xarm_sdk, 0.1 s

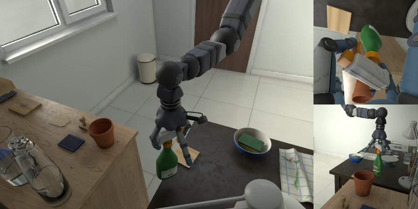R 481 135 238, 0 0 -100, 100 -8 0, 68, tips 0 -33 148, 106 0 137, 0 52 147, -106 0 137. Base. Camera 709 518 745, -34 -71 -62, -87 49 -8
arm.set_servo_cartesian([481.4, 135.1, 237.7, -179.9, -0.1, 85.5])
arm.set_gripper_position(387)
arm.move_thumb(0.0, -32.7, 148.1)
arm.move_index(105.9, 0.0, 136.5)
arm.move_middle(-0.1, 51.6, 147.1)
arm.move_ring(-105.9, 0.0, 136.5)
base.move(0.0, 0.0, 0.0)

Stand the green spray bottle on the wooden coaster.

arm.set_servo_cartesian([469.0, 127.6, 237.2, -180.1, -0.2, 85.5])
arm.set_gripper_position(301)
arm.move_thumb(0.0, -23.2, 145.1)
arm.move_index(110.0, 0.0, 133.5)
arm.move_middle(-0.1, 41.1, 146.1)
arm.move_ring(-110.0, 0.0, 133.5)
base.move(0.0, -0.1, 0.0)
